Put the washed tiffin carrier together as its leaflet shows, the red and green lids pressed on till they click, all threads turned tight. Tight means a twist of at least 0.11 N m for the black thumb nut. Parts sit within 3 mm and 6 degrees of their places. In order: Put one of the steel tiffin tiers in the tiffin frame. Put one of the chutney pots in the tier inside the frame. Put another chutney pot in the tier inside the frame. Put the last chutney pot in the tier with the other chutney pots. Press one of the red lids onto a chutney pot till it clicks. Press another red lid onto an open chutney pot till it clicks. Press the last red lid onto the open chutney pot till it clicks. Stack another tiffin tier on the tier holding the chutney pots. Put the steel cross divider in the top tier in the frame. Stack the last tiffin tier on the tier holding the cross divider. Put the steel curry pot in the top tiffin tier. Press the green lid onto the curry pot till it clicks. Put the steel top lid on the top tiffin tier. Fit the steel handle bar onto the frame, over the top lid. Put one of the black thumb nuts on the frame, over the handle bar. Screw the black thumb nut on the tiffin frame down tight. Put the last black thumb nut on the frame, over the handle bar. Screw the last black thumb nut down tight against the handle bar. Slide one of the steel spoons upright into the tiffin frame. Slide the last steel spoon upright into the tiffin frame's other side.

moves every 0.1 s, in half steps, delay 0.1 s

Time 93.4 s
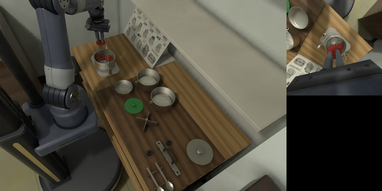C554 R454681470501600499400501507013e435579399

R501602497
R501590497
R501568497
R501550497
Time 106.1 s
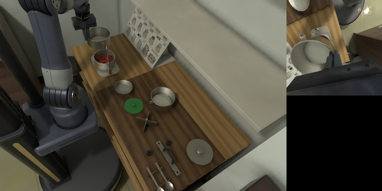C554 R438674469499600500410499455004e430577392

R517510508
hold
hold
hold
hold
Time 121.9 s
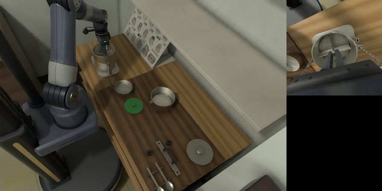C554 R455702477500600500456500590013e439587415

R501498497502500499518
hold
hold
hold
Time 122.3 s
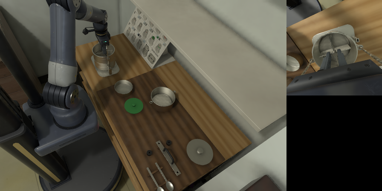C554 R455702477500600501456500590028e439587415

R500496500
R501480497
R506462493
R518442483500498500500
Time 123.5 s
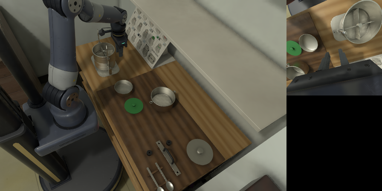C554 R482689457500600500453499588031e445580398

R585536436499498498500
R583534437
R583532437499496498500
R584528438
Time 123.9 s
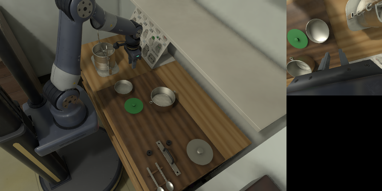C554 R500696443499600500452500588031e454582397

R587528437
R583524437500498500500
R585520436
R580516440501498497500
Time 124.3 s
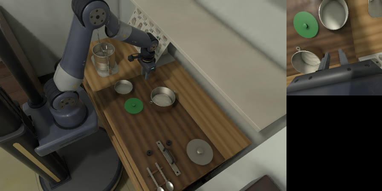C554 R519702429499600500450499586031e465586395

R572514446
R552510460499498498500
R532506474
R516502486
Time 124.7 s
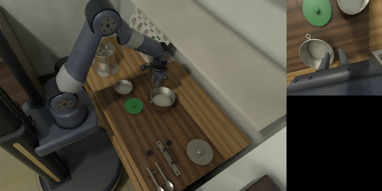C554 R533705418499600501449499586031e474590391

R505500496
hold
hold
hold
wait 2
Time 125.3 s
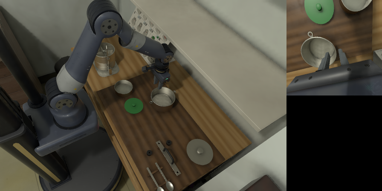C554 R534706417500600500449500586031e476591391

R498498501
hold
R497498499
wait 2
R498514501500500500496
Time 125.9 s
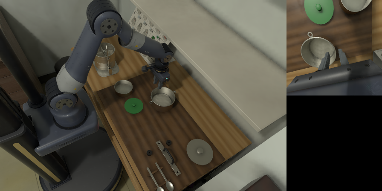C554 R534706418500600500449500586031e476591391

R498530501
R497536499
R499534498
R499532498
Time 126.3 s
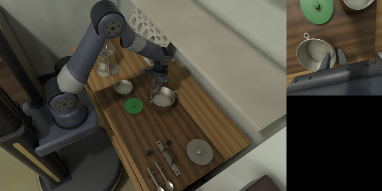C554 R534712418500600500449500586027e478593392

R499528498
R500514500
hold
hold
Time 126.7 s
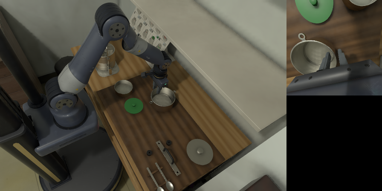C554 R534717418500600500449500586027e481595394

hold
R499498498500500500474
hold
hold
hold
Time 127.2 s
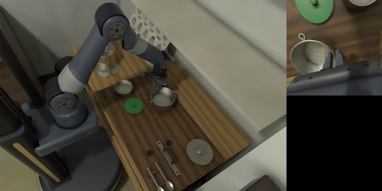C554 R534716418500600500449500586008e481595394

R497500499
R497500499
hold
hold
R494484501
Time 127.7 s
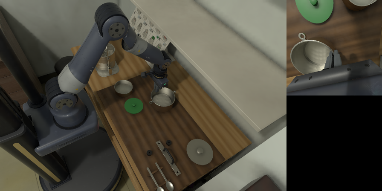C554 R534716418500600500448500586004e481595394

R486468507500496500500
R466456518500484500500
R447448529500474500500
R432444534500470500500
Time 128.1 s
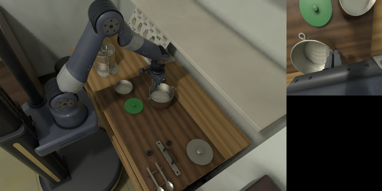C554 R529710421500600500442499581004e476592393

R426442539500466500500
R424444540500466500500
R422442541500466500500
R422442541500464500500
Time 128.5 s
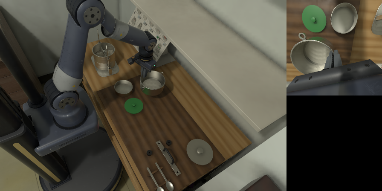C554 R513697430500600500423500564004e462584392

R424444540500464500500
R422444541500466500500
R422442541501466502500
R424444540501466502500
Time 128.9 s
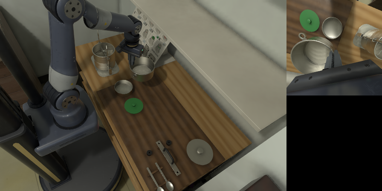C554 R496685439500600500409500541004e448578389

R425444542500464500500
R423442543500464500500
R423442543501464502500
R425444542501466502500
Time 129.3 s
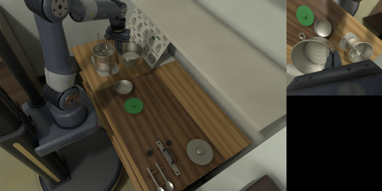C554 R479672449500600500401500515004e438576385

R423442543500466500500
R424444540500466500500
R424444540501464502500
R425444542501464502500
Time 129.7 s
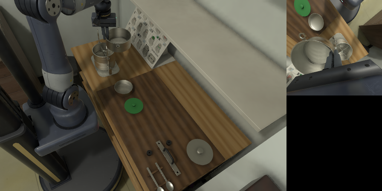C554 R462660458500600500401500489004e433575383

R425450542500466500500
R425472542500466500500
R432502539501468502500
R454546528501478502500
